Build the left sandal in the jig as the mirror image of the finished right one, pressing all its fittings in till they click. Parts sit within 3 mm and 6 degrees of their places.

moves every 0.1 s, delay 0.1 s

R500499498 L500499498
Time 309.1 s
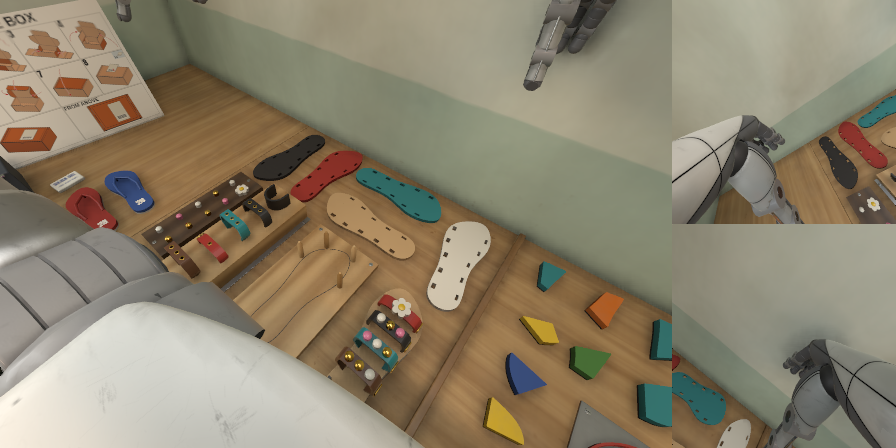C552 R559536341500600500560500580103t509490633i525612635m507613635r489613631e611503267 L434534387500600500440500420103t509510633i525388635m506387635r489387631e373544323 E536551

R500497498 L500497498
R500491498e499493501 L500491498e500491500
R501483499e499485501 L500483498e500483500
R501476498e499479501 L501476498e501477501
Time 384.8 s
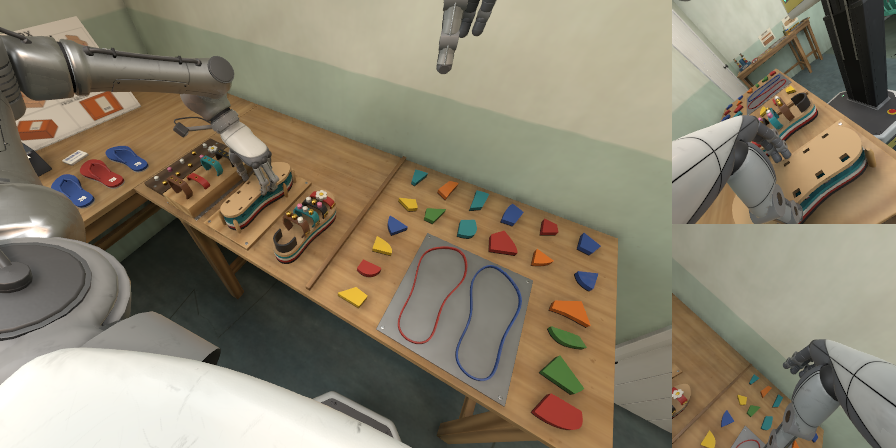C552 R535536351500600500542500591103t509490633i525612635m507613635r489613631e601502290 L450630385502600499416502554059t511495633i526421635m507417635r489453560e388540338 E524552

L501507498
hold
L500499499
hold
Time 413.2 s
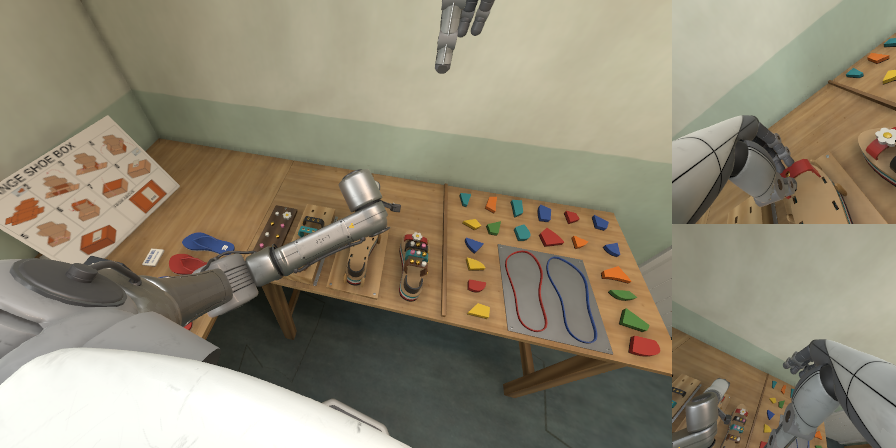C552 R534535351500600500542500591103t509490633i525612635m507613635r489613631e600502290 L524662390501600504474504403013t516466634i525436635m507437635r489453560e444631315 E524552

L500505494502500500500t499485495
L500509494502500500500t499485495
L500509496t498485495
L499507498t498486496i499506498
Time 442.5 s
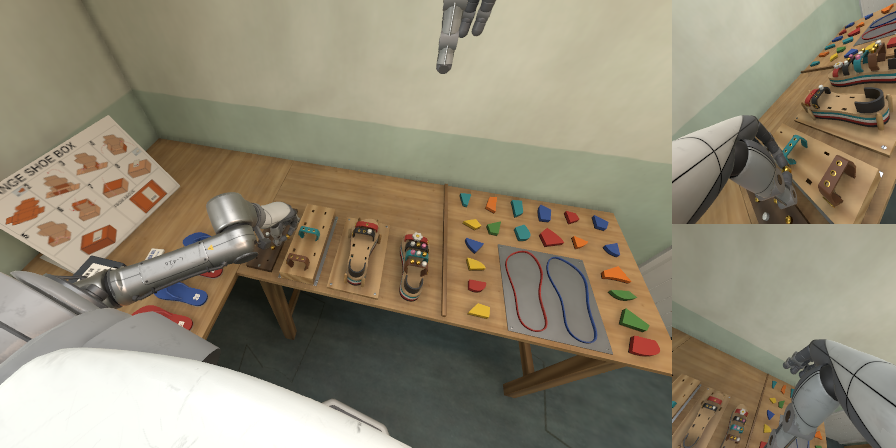C552 R535536351500600500542500591103t509490633i525612635m507613635r489613631e600502290 L471665371504600505438506422000t518462622i519439623m507453569r489455561e383615295 E524552

L552498509
L552498509
L552498510
L552499510
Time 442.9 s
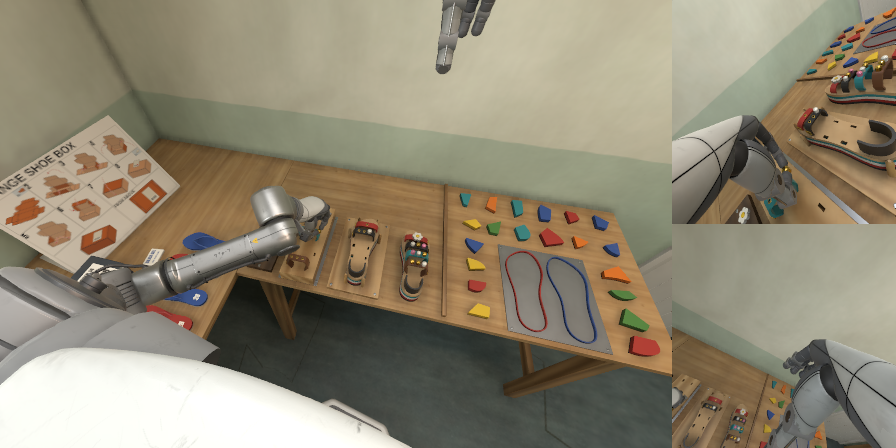C552 R534536351500600500542500591103t509490633i525612635m507613635r489613631e600502290 L493664375504600505438506422000t518462622i519439623m507452568r489454560e402624305 E524552

L552499510
L551498509
L548499509
L535505506
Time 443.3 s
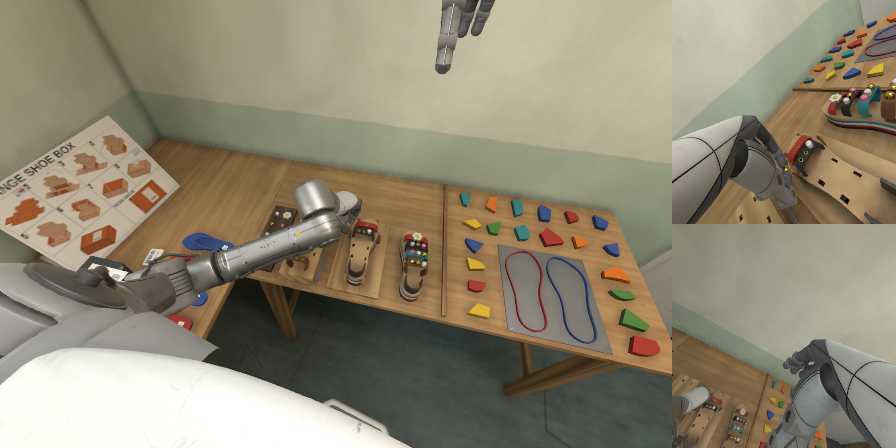C552 R534536351500600500542500591103t509490633i525612635m507613635r489613631e600502290 L514664380503600505438506422000t518462622i519439623m507452568r489454560e421628313 E524552

L520510503
L507508500
L501503499
hold
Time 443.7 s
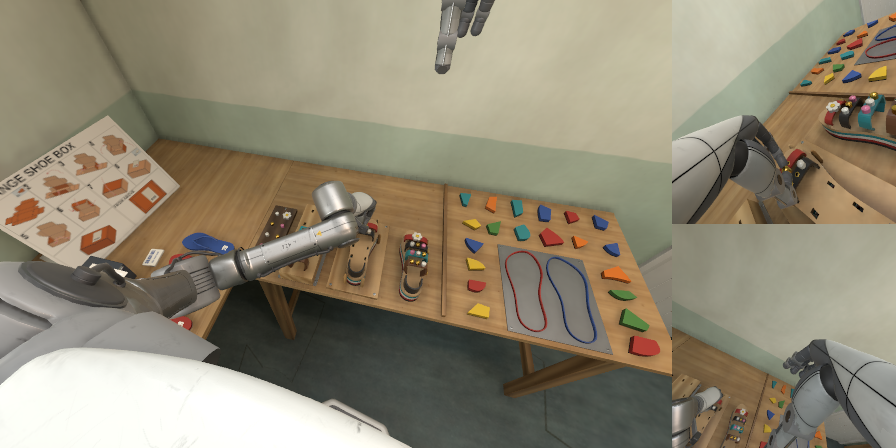C552 R534536351500600500542500591103t509490633i525612635m507613635r489613631e600502290 L519668381504600505438506422000t518462622i519439623m507452568r489454560e426629314 E524552

hold
L503503498
L505507497
L503509497
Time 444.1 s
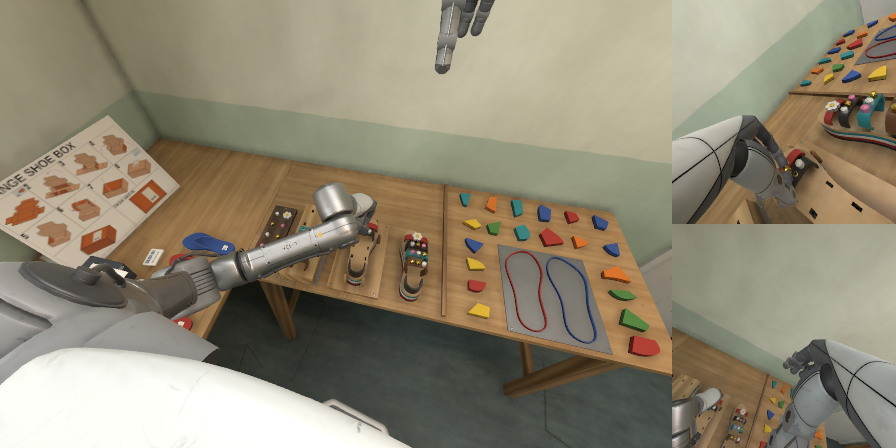C552 R534536351500600500542500591103t509490633i525612635m507613635r489613631e600502290 L520669381504600505438506422000t518462622i519439623m507452568r489454560e427630313 E524552

L501509498
L500505498
hold
hold
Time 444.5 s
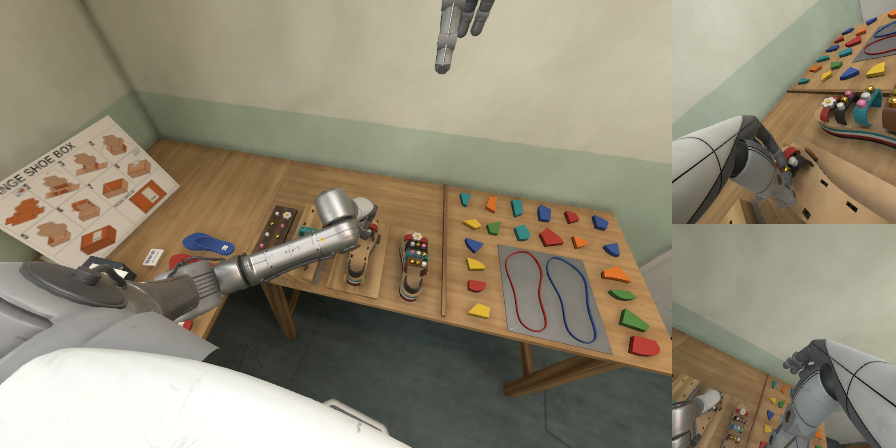C552 R534536351500600500542500591103t509490633i525612635m507613635r489613631e600502290 L520672380504600505438506422000t518461621i519439624m507452568r489454560e427631312 E524552

Lt500495499i501505498
L500499499500501500500t500498499i500502499
Lt500501500i500499500
hold
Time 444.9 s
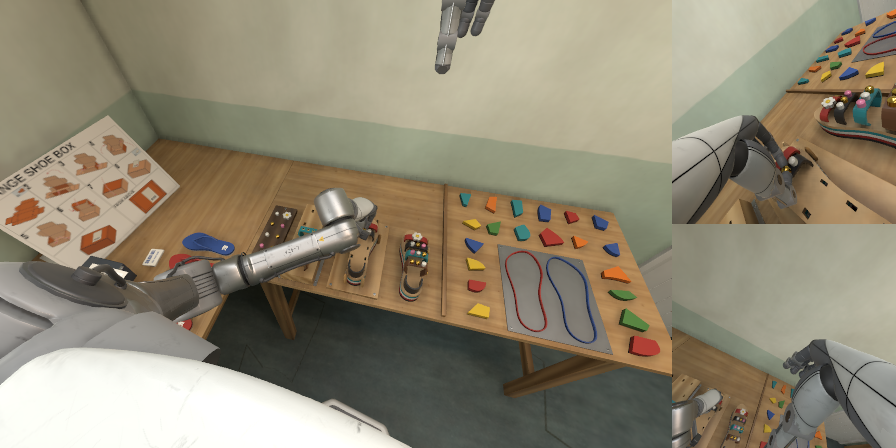C552 R534536351500600500542500591103t509490633i525612635m507613635r489613631e600502290 L520672380504600505437506423001t518462622i519437624m507452568r489454560e427631312 E524552

L500499499501501500500t500501500
Lt500501500i500499500
L501499498500501500500t500503500i500497500
L501497498t499507500i499491499m500501504r500501503
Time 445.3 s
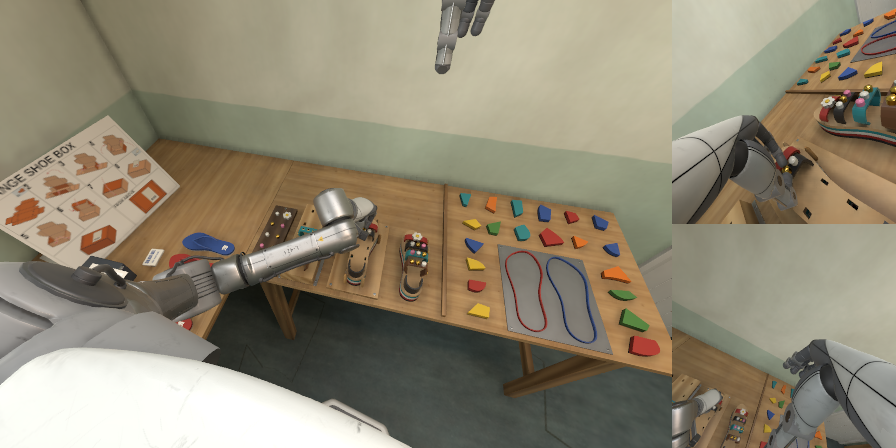C552 R534536351500600500542500591103t509490633i525612635m507613635r489613631e600502290 L520672380504600505436506423004t517464622i519436624m507452568r489454560e427631313 E524552

L500488499500501500500t499508500i499491499m500501507r500501506
L497479499i499494500m500501509r500501506
L482478498t500502500r500501506
L465483498m499500505r500501505
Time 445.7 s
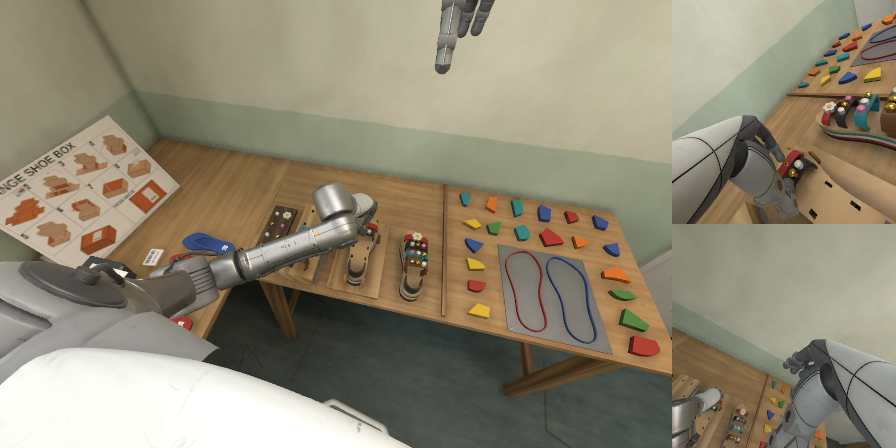C552 R534536351500600500542500591103t509490633i525612635m507613635r489613631e600502290 L517666380504600505436507424014t516471622i518427624m507453576r489455567e423629314 E524552

L452491497500499500500m499500503r500501504e457488493
L447497497m500500503
L445499497
L445499498
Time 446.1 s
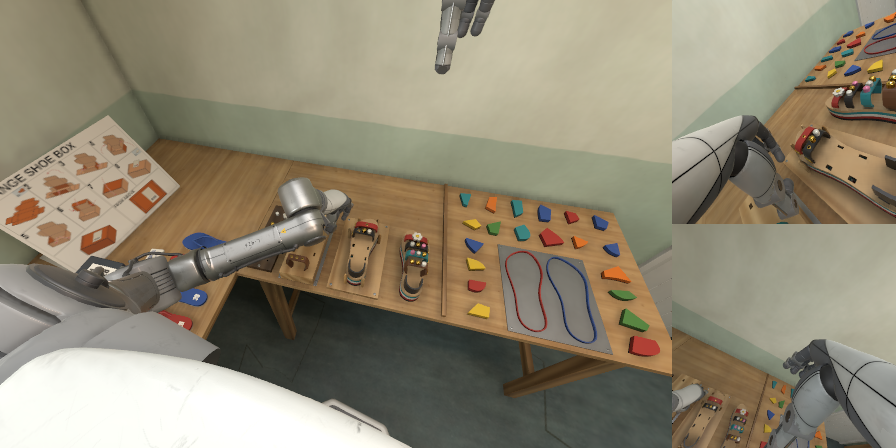C552 R534536351500600500542500591103t509490633i525612635m507613635r489613631e600502290 L496664380504600505436507423014t516471622i518427624m507453580r489456571e405623309 E524552

L446500498
L446500497500499500500
L446499497
L446499497
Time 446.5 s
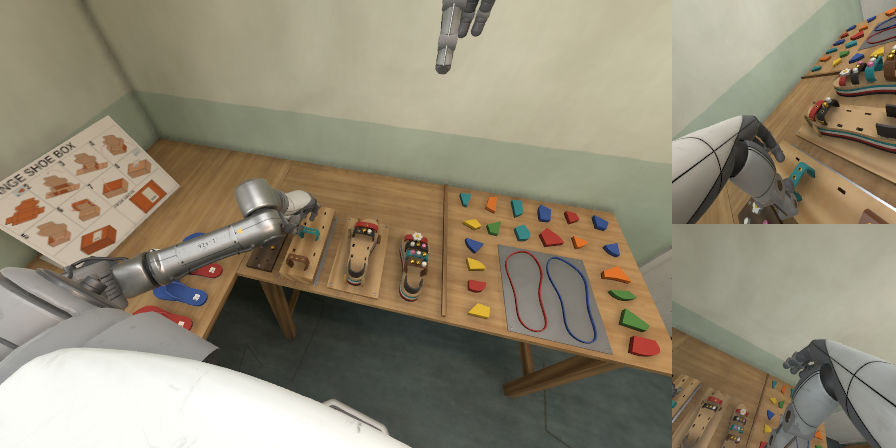C552 R534536351500600500542500591103t509490633i525612635m507613635r489613631e600502290 L473664379505600506437507423014t516471622i518427624m507453580r489456571e386615301 E524552

L445499498
L446500498
L449506497500499500500
L454515497
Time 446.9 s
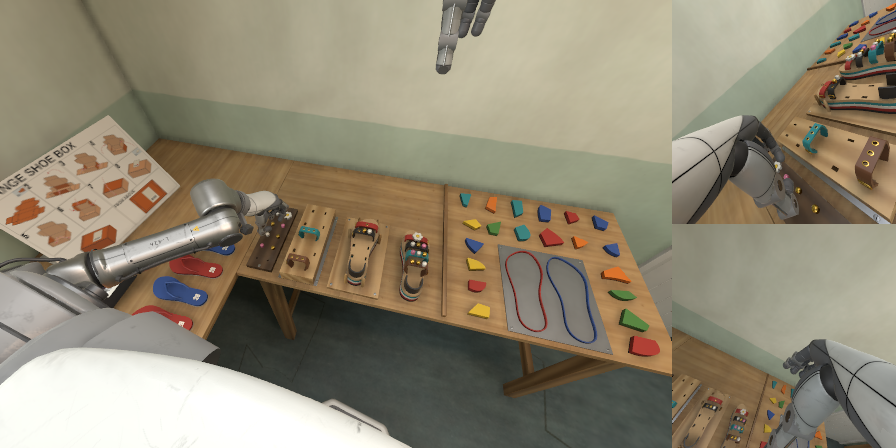C552 R535536351500600500542500591103t509490633i525612635m507613635r489613631e601502290 L451665379505600505437507423014t516471622i518427624m507453580r489456571e372603294 E524552

L469528498
L484536499500499501500
L495536499
L499528499
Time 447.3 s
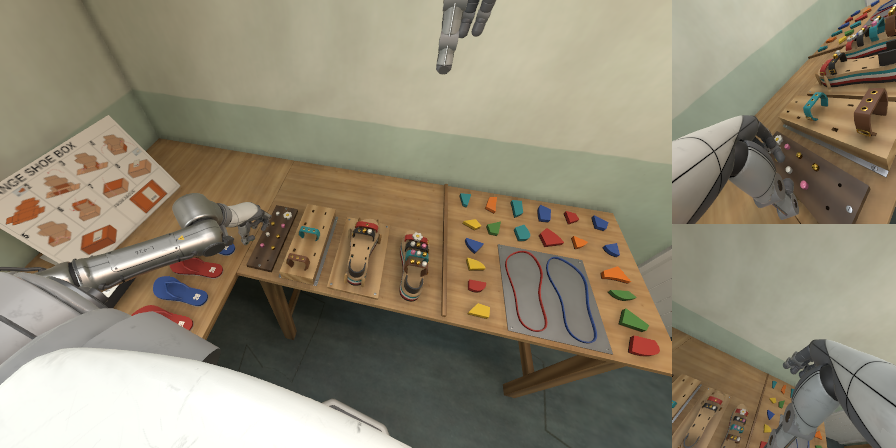C552 R535536351500600500542500591103t509490633i525612635m507613635r489613631e601503290 L442678379504600505438507422014t516471622i518427624m507453580r489456571e372605290 E524552

L501514498
L501504498
hold
hold
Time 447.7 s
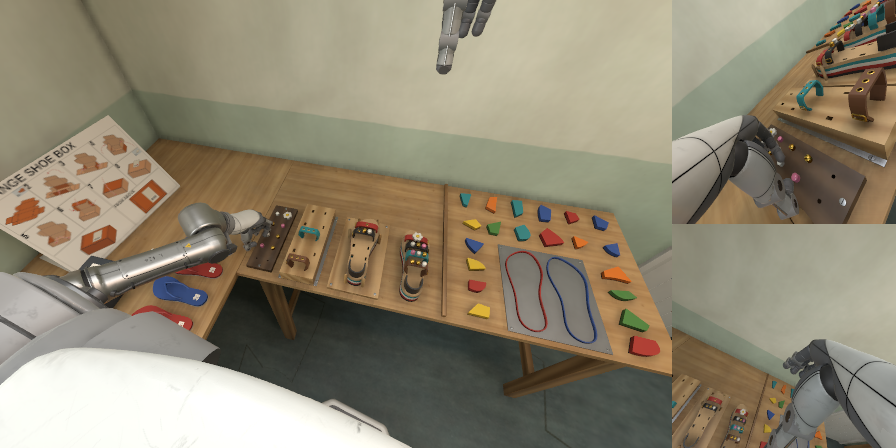C552 R535536351500600500542500591103t509490633i525612635m507613635r489613631e601502290 L441683379504600505438507422014t516471622i518427624m507453580r489456571e374607290 E524552

L500507499t500499501i500502500
L501516499t501496501i501505500
L501518499
L501514499t501495500i501505500
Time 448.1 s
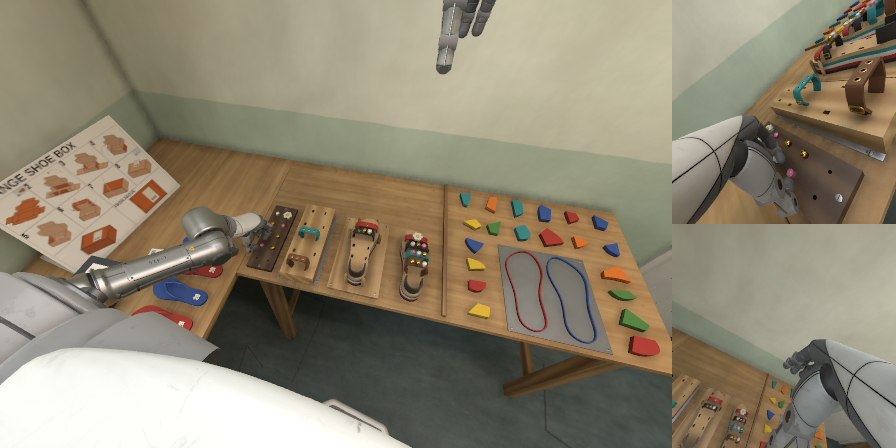C552 R535536351500600500542500591103t509490633i525612635m507613635r489613631e601502290 L441688379504600505438507422009t517468623i518431624m507453580r489456571e376610289 E524552

L500508499t501494500i500505500
Lt501494500i500505500
Li500505500
Lt501496500i501505500
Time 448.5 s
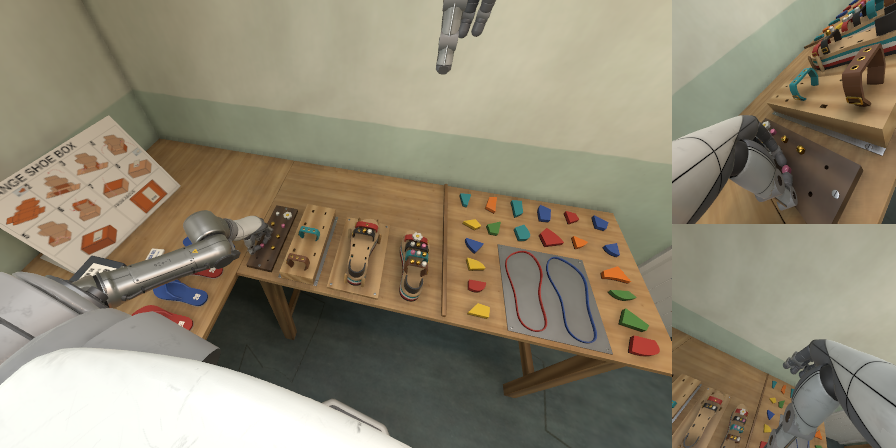C552 R535536351500600500542500591103t509490633i525612635m507613635r489613631e601503290 L441690380504600506438507422001t518462622i519436624m507453580r489456571e377611290 E524552

Lt500499500i500501500
Lt500497499i500503498m500500499r500500499
L500500497t501494498i501506497m500500497r500500497
L500497497t500493498i501507497m500500496
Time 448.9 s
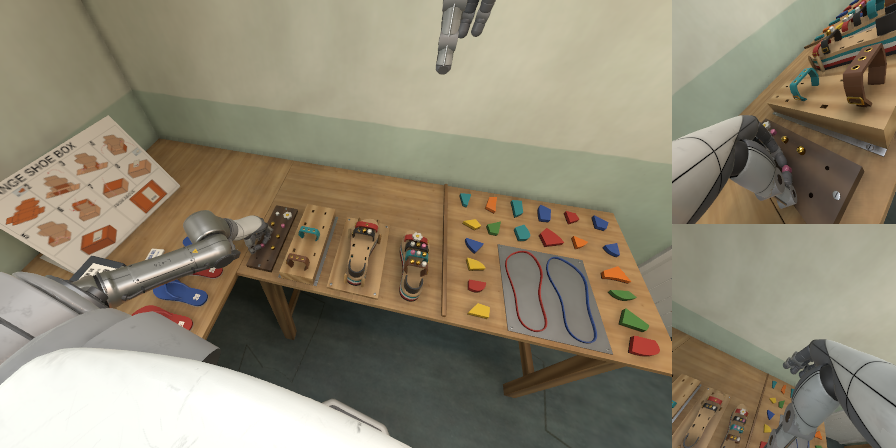C552 R535536351500600500542500591103t509490633i525612635m507613635r489613631e601503290 L441690379504600505438507422000t518461622i519437623m507453579r489456570e377611289 E524552

L501491498t500493498r500500497
L501484499t500495498i501505498m500500497r500500497
L501478499t500497499i500503499m500500497r500500497
L500467499m500500497r500500497
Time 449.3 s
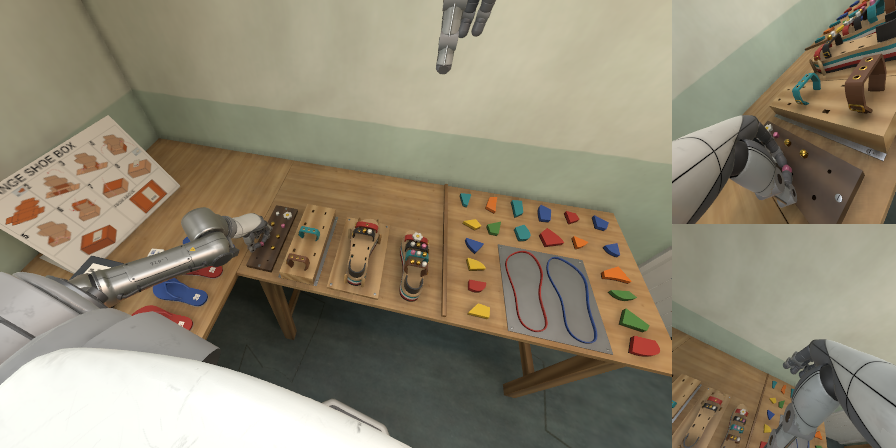C552 R535536351500600500542500591103t509490633i525612635m507613635r489613631e601502290 L441685379504600505438507422000t518461622i519437623m507453575r489456566e374608289 E524552

L502458499m500500497r500499498
L510456499t500497499m500499498
L522460499t500496499i501504498m500499498r500499499
L536473500t500495499i501505498m500499498r500499498
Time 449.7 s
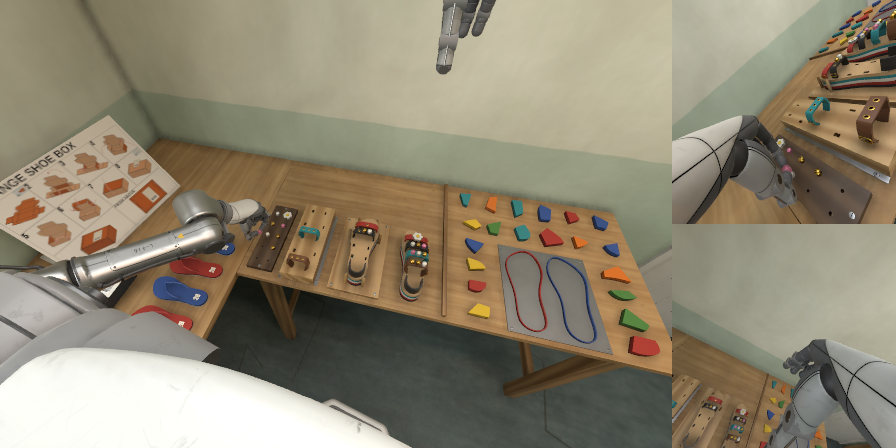C552 R535536351500600500542500591103t509490633i525612635m507613635r489613631e601502290 L446668379504600506438507422000t518461622i519437624m507452572r489455564e371602292 E524552

L547486501t500494498i501506497m500499497
L553495502i501505498r500499498
L554498502t500497499i500503499m500500499
L553499501m500501501r500500501
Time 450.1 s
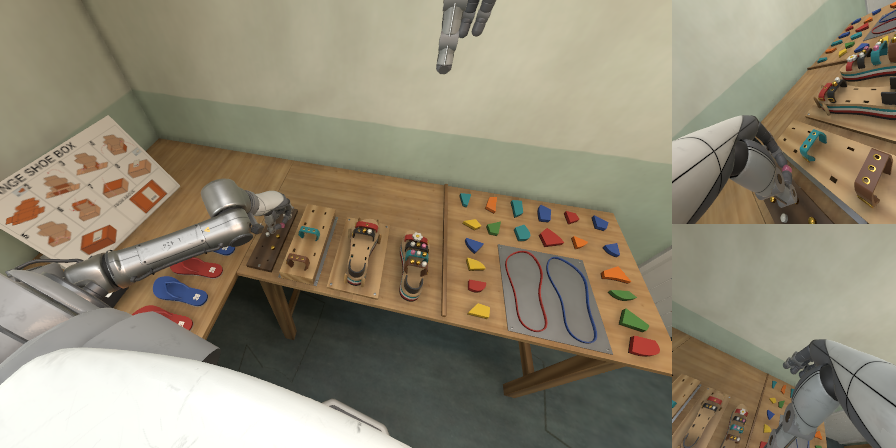C552 R535536351500600500542500591103t509490633i525612635m507613635r489613631e601502290 L466664380504600505438506422000t518461622i519437624m507452569r489454561e382612299 E524552

L553498501m500501502
L553498501t500497499m500500502r500501502
L554498501
L554499501
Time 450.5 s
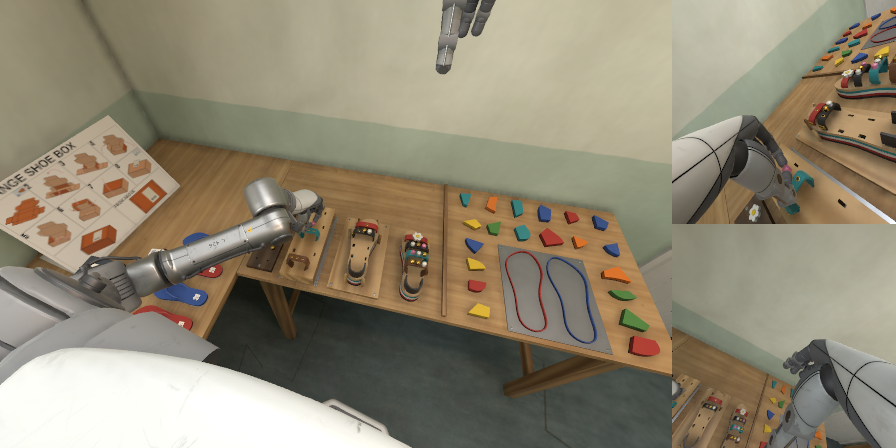C552 R535536351500600500542500591103t509490633i525612635m507613635r489613631e600502290 L488664381504600505438506422000t518461622i519437624m507452571r489455563e399622307 E524552

L554499501
L553499501
L549499501m500500501
L535505500
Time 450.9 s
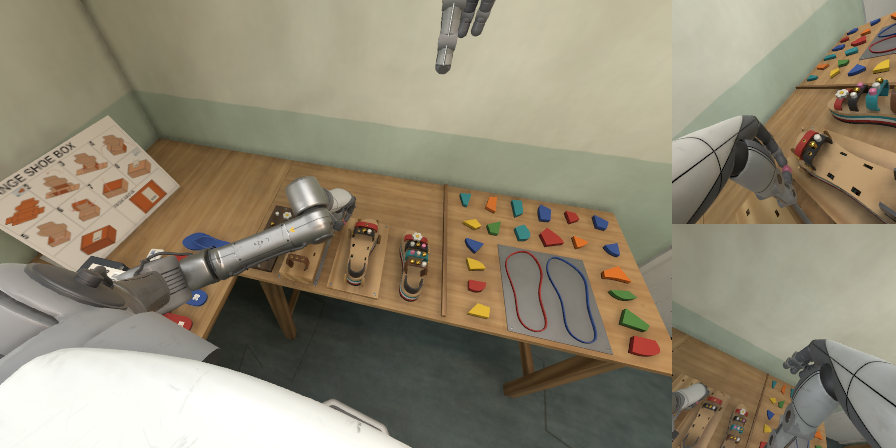C552 R534536351500600500542500591103t509490633i525612635m507613635r489613631e600502290 L510664382504600505438506422000t518461622i519437624m507452571r489455564e418627313 E524552

L520511499t500497499
L508509498
hold
hold
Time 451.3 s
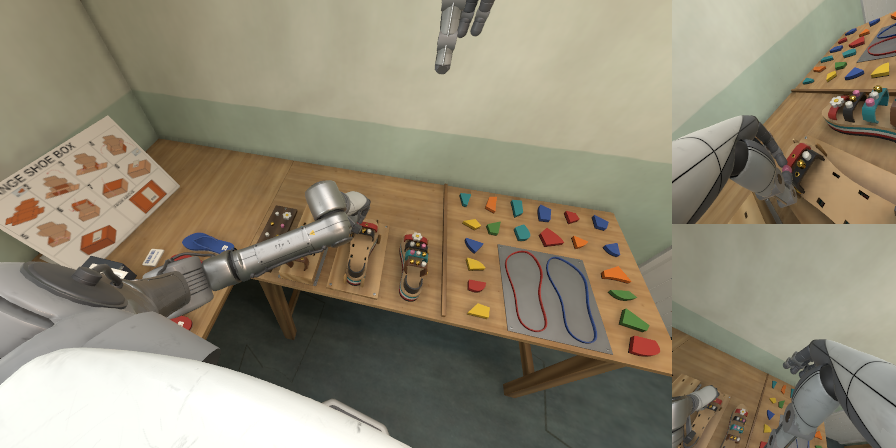C552 R534536351500600500542500591103t509490633i525612635m507613635r489613631e600502290 L515668382504600505438506422000t518461622i519437624m507452572r489455564e423629313 E524552

L500499499
hold
L502503498
L504507496499501500500
L503509496
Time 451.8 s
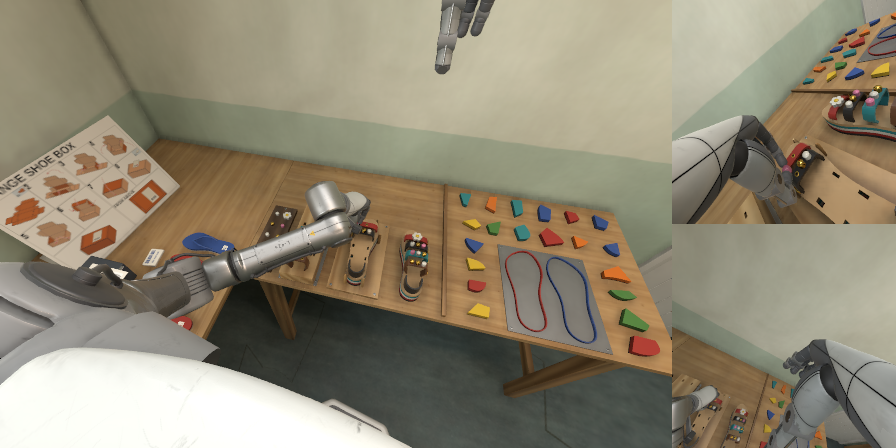C552 R534536351500600500542500591103t509490633i525612635m507613635r489613631e600502290 L516669382504600505438506422000t518461622i519437624m507452572r489455564e424630313 E524552

L502508498
L500505499
hold
hold
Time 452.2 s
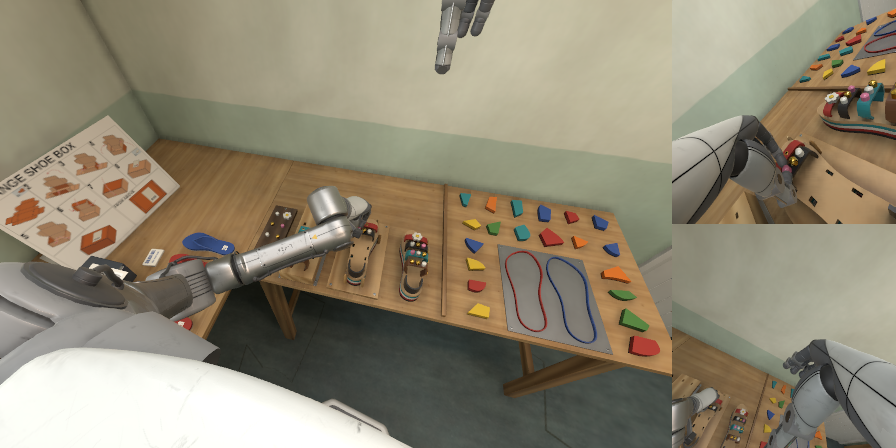C552 R534536351500600500542500591103t509490633i525612635m507613635r489613631e600502290 L516672381504600504437506422000t518461622i519437624m507452572r489455564e424630312 E524552

hold
Lt500499499i500502499
Lt500500499i500501500
L501499499501501500500t500501500i500499500
hold
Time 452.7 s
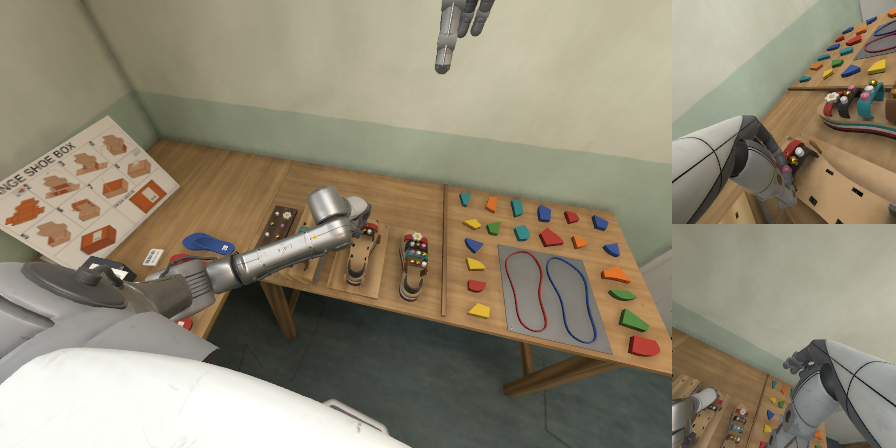C552 R534536351500600500542500591103t509490633i525612635m507613635r489613631e600502290 L516672381504600505437506423001t518462622i519436624m507452572r489455564e424630312 E524552

L500499498500501500500t500501500i500499499
L500499498500501500500t500502500i500498500
L500499499500501500500t499505500i499495500
L500497499500501500500t499506500i499494500m500501504r500501504
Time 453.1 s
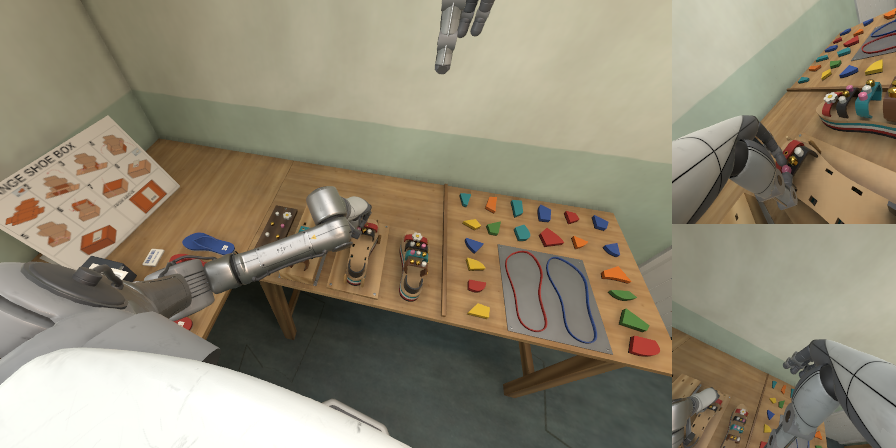C552 R534536351500600500542500591103t509490633i525612635m507613635r489613631e600502290 L516672381504600505436506424005t517464622i518434624m507452572r489455564e424630312 E524552

L501490499t499505500m499501506r500501506
L502483498501500499500m499500506r500501506e498495507
L505481496501499494500m500500504
L508481495502499490500r500500502
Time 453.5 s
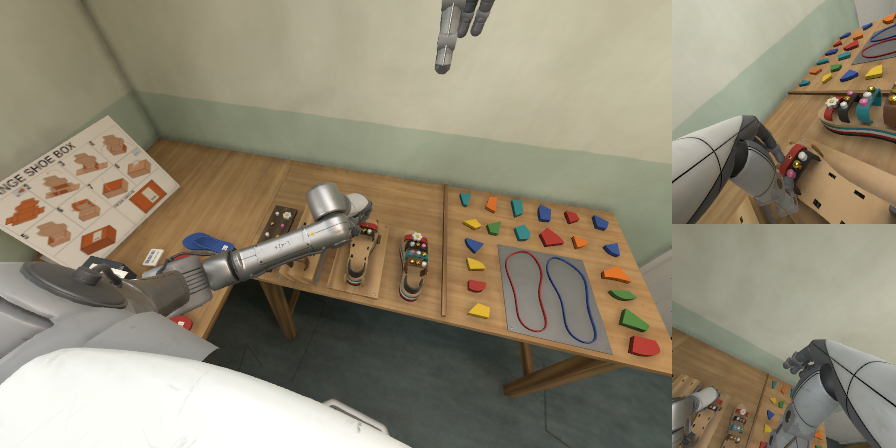C552 R534536351500600500542500591103t509490633i525612635m507613635r489613631e600502290 L517667381508600505436509424012t517469622i518429624m507453578r489456570e422629313 E524552

L509485495502499490500
L507490496502499493500m500500501
L504495497501499496500
L502498498
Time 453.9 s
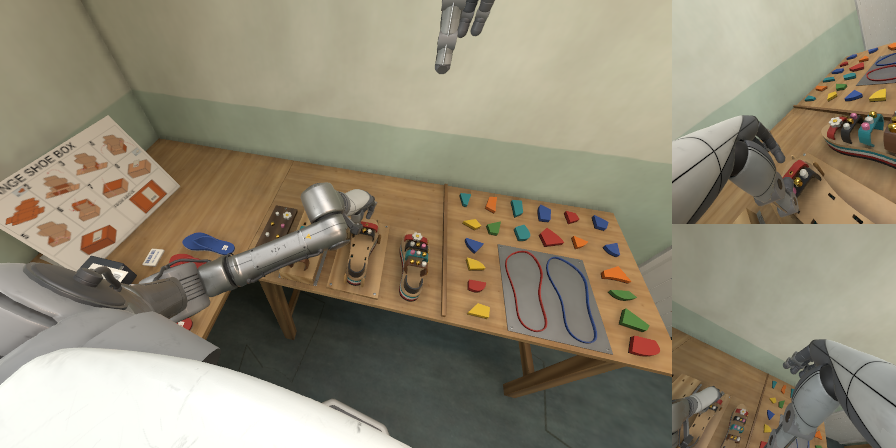C552 R534536351500600500542500591103t509490633i525612635m507613635r489613631e600502290 L520662380518598508439518423012t516469622i518429624m507453580r489456571e422631310 E524552

hold
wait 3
Lt500498501i500497501m500500501
Lt502486503i498480506m499500515r500501508
Lt507457499i499447501m496468549r498492536
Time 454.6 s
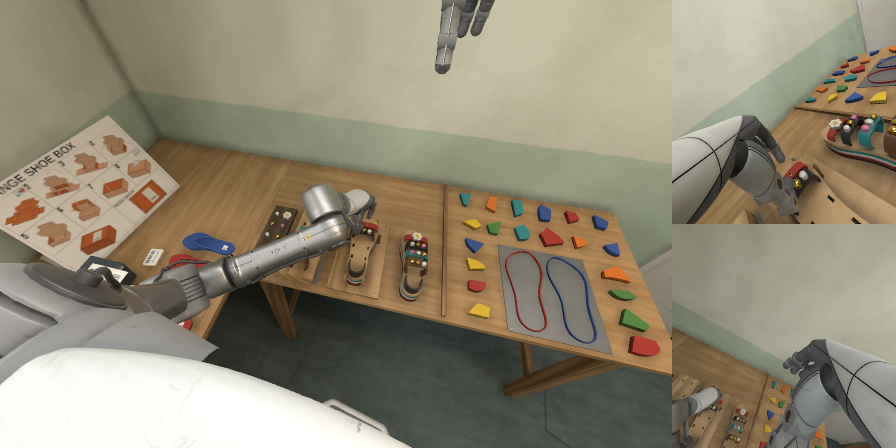C552 R534536351500600500542500591103t509490633i525612635m507613635r489613631e600502290 L521662380519598508439518423011t517466623i517423626m507454583r489457572e422631310 E524552

Lt511440488i505428485m497412548r495447558
Lt511443478i508441477m499390517r491399535
Li509473484m501416486r493397497
Li508490491r498436475
